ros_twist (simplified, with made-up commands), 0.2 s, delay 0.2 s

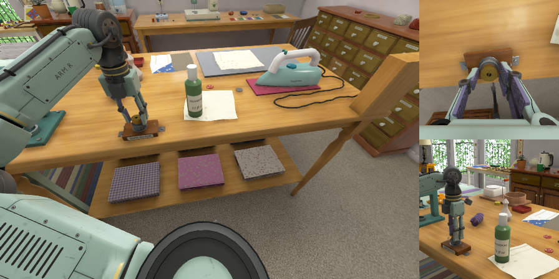R 670 193 70, 0 1 -100, -3 -100 -1, 42. Base. Camera 234 -8 415, 67 -7 -74, -10 -100 0

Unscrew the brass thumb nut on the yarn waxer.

twist: {linear: {x: 0.004, y: 0.000, z: -0.001}, angular: {x: -0.03, y: -0.04, z: 0.69}}
gripper: {position: 0.002}
cmd_vel: {linear: {x: 0.000, y: 0.000}, angular: {z: 0.00}}
